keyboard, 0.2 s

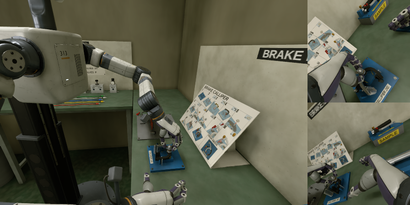R 41 389 309, 25 36 90, 96 0 -27, 96, tips 15 -12 123, 21 106 124, 4 106 125, -13 107 122, -28 104 102. L 78 405 489, 0 100 -1, -96 0 27, 23, tips 15 -28 124, 24 -66 126, 6 -66 126, -10 -40 66, -22 -39 60. Base. Camera 474, 1 37 93, 100 -2 0

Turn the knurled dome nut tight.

L> r1 s1 q23
